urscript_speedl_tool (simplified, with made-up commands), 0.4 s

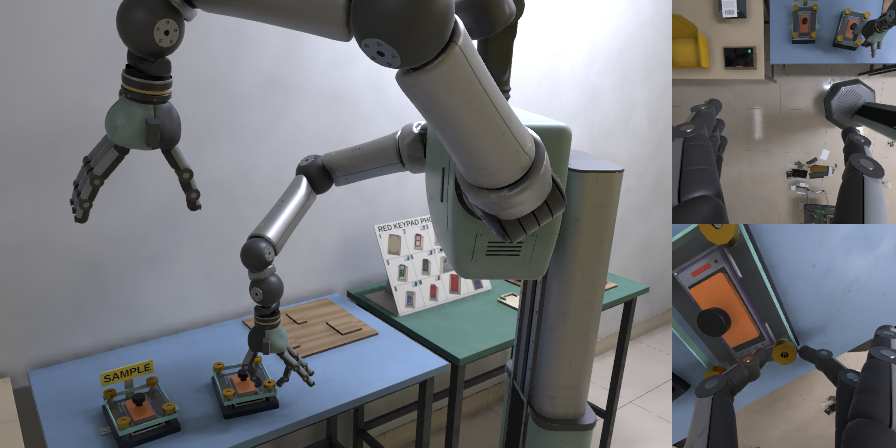R -146 743 1178, 0 100 1, 100 0 4, 32, tips 0 -26 145, 23 97 135, 0 24 146, -23 98 133. L -264 201 751, -20 97 16, 86 9 50, 126, tips 0 76 145, 23 -74 147, 0 -74 147, -23 -74 147. Base. Camera 1588, 0 29 96, 100 -1 0

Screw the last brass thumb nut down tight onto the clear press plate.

right: speedl(in_tool([-0.001, 0.000, -0.001, 0.01, 0.01, -2.23]), a=5)
right: rq_move(209)
right: set_thumb([0.000, 0.011, 0.000])
right: set_index([0.000, 0.008, -0.008])
right: set_middle([0.000, -0.009, 0.000])
right: set_ring([0.000, 0.002, -0.003])
left: speedl(in_tool([-0.001, 0.000, 0.000, 0.00, 0.00, 0.00]), a=5)
left: rq_move(0)
left: set_thumb([0.000, 0.000, 0.000])
left: set_index([0.000, 0.000, 0.000])
left: set_middle([0.000, 0.000, 0.000])
left: set_ring([0.000, 0.000, 0.000])
set_base([0.000, 0.000, 0.000])
